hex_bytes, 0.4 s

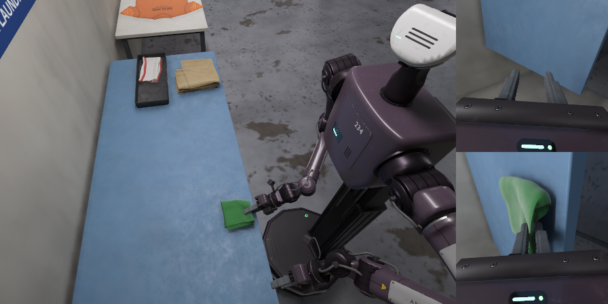R 88 1079 483, -81 57 -15, 56 82 10, 10. L 158 878 156, -70 71 -13, 69 71 13, 40. Base. Camera 1105, 0 80 60, 100 0 0

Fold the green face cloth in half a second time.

80079E8008128047FAABB800800800800800800A2C800800800
